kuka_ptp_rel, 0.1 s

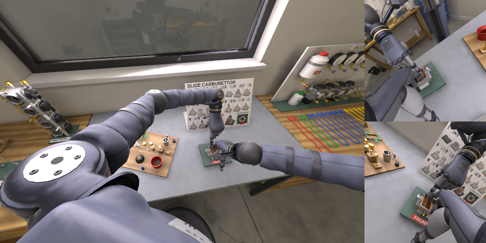R joints 89 20 -117 111 46 -45 74, 433 43 76, -12 3 -99, 75 66 -7, 72, tips 15 -12 123, 15 106 123, 6 44 74, -10 40 66, -21 40 59. L joints 73 22 -86 56 111 -93 -104, 535 132 75, -3 10 -99, 76 65 4, 70, tips 15 12 123, 15 -103 125, 6 -44 75, -9 -40 66, -21 -39 59. Torso joints 722. Base. Head 32 48. Camera 117 42 632, 56 36 -74, 54 -84 0

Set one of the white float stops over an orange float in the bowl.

R: PTP_REL {A1 -0.38, A2 -1.40, A3 0.57, A4 -0.64, A5 0.10, A6 -0.78, A7 0.46}
R: GRIP(74.9)
R: SET_index({index_x -0.3, index_y -1.2, index_z 0.1})
L: PTP_REL {A1 -0.22, A2 1.35, A3 0.19, A4 1.18, A5 -0.15, A6 -0.09, A7 -0.17}
L: GRIP(74.2)
L: SET_index({index_x 0.1, index_y -1.0, index_z -1.0})
